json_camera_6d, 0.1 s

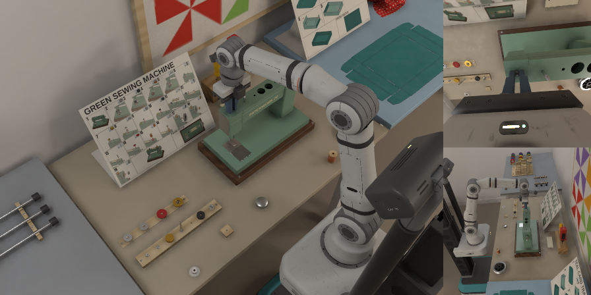R 31 -124 1420, 1 61 79, 76 -52 40, 9. Base. Camera 2079, 0 -61 -79
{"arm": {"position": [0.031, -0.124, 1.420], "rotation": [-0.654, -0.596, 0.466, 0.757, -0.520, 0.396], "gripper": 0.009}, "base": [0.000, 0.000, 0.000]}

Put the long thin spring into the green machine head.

{"arm": {"position": [0.031, -0.124, 1.420], "rotation": [-0.654, -0.596, 0.466, 0.757, -0.520, 0.397], "gripper": 0.020}, "base": [0.000, 0.000, 0.000]}
